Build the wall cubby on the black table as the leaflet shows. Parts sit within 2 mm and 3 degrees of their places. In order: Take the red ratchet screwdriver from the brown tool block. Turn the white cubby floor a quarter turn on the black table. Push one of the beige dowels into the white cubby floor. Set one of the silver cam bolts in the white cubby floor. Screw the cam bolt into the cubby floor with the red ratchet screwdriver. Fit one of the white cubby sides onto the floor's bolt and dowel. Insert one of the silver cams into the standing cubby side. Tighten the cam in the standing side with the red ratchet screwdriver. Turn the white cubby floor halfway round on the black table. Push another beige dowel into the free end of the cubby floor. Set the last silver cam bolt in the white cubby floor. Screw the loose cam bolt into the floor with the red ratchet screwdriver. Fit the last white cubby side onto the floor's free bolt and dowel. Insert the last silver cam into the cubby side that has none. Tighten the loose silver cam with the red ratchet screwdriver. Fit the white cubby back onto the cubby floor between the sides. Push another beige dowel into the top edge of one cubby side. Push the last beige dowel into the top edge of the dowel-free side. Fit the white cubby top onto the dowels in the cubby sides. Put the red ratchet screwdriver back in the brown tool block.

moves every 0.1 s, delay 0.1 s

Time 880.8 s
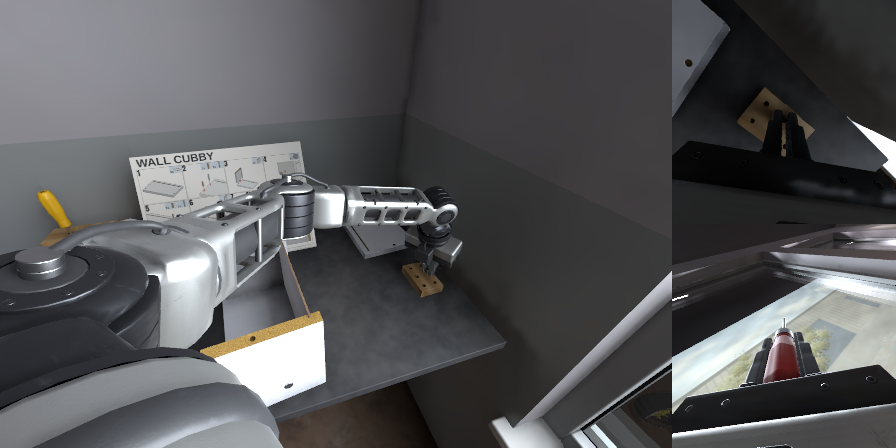C536 R614571197548430447511564424027e539613173 L557627370516597518574500432006e480561338 E546535

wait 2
L500494500
L500487500
L500481500
L500478499500500499500
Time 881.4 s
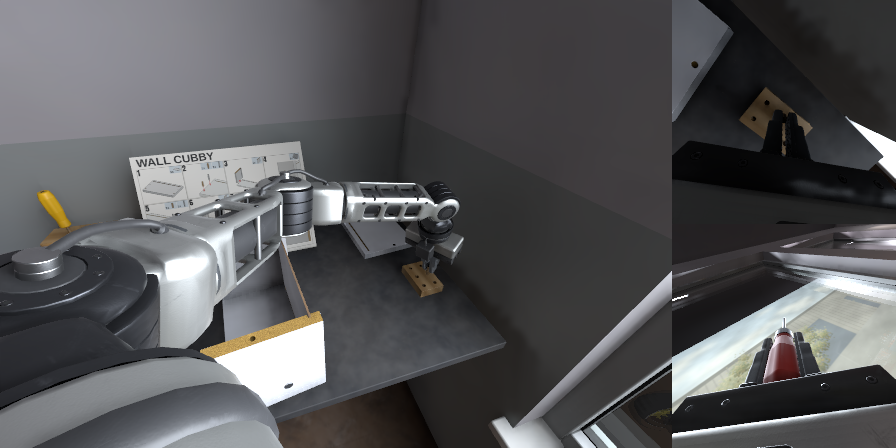C536 R614571197548430447511564424027e539613173 L557624370516597518574500432006e480560338 E546535

L500466497500498496500
L499454495500495493500
L503444493501492488500
L508439491501490483500e476483506
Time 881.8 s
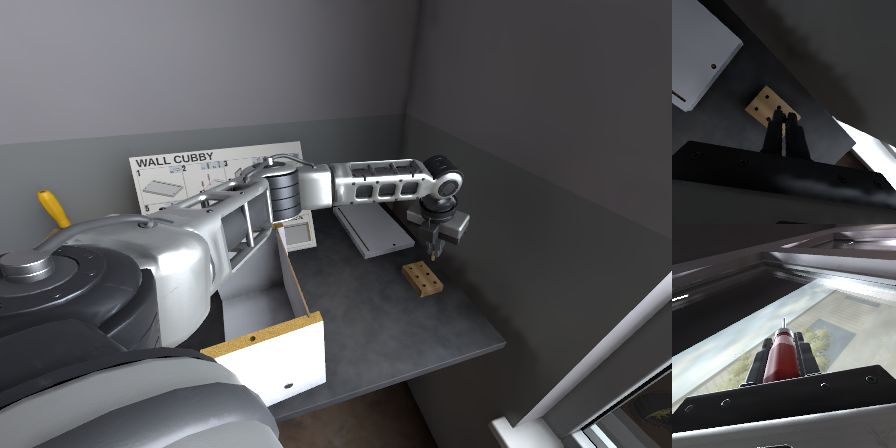C536 R614571197548430447511564424027e539613173 L557610369521596519576496435006e475556340 E546535

L513437490502492479500e477483505
L514439490503494478500
L511449490503497483500
L506461491503499489500
